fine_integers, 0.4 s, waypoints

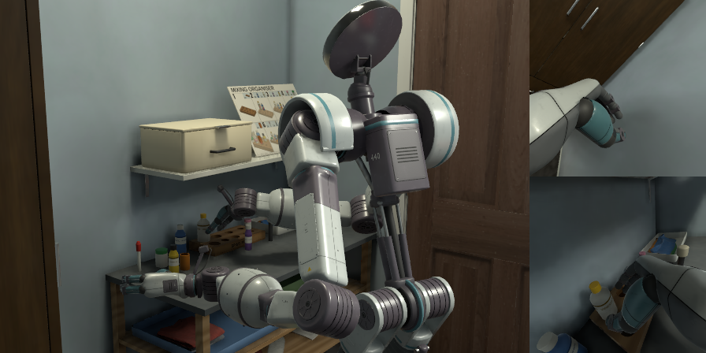R 756 172 94, 54 48 -70, 68 -74 2, 62, tips 22 16 153, 30 99 154, 6 99 155. L 333 614 98, 91 38 -18, 37 -93 -9, 22, tips 21 -37 154, 30 -80 155, 6 -79 155. Base. Camera -1296 1068 718, 86 -47 -19, -48 -88 0
75647,17217,9420,-24844,-9780,-10630,6203,2171,1647,15287,2972,9858,15441,596,9921,15459,33256,61412,9830,-21741,-3358,-17890,2208,2150,-3677,15357,2967,-7959,15478,567,-7891,15486,0,0,0

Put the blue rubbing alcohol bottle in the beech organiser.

72783,17640,9737,-25035,-9408,-10739,6220,2152,1647,15281,2968,9880,15443,601,9924,15484,33265,61434,9782,-21743,-3367,-17880,2216,2150,-3666,15373,2974,-7943,15486,569,-7805,15462,-3,1,2
